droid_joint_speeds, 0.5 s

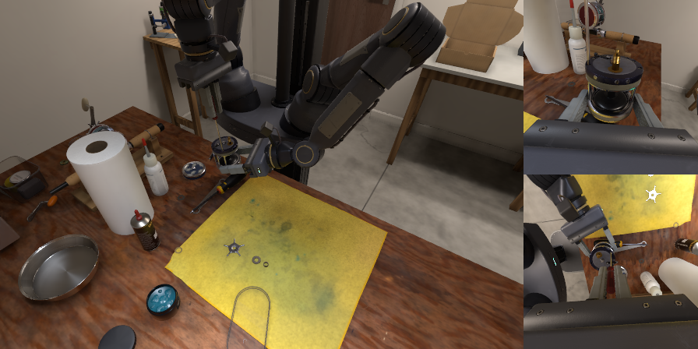R joints -67 50 -52 61 25 91 117, 445 97 248, -3 9 -100, 100 -5 -4, 11. L joints 42 34 27 125 65 41 27, 412 99 73, 30 -89 -34, -95 -32 0, 69. Torso joints 528. Base. Camera 863 514 594, -60 -41 -69, -56 83 0

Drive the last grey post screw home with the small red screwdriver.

[0.19, -0.16, 0.50, 0.03, -0.36, -0.08, -2.03, 1.00, 0.00, 0.00, 0.00, 0.00, 0.00, 0.00, 0.00, 0.46, 0.000, 0.000, 0.000, 0.000]
